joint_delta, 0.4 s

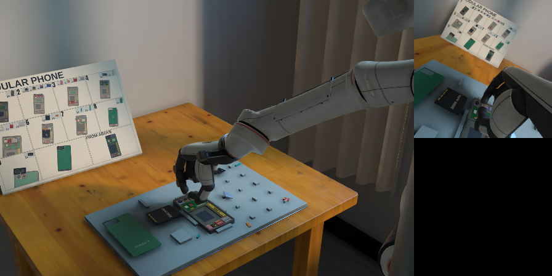R joints -31 -4 129 -33 14 46, 527 290 794, 8 20 -98, 97 19 12, 1, tips 24 51 155, 26 82 157, 9 64 89, -14 60 79, -31 60 72. Torso joints 283. Camera -494 671 1511, 82 -35 -45, -39 -92 0

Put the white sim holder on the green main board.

R500516515501454538499t501505497i500495497m500500500r500500500l501500500
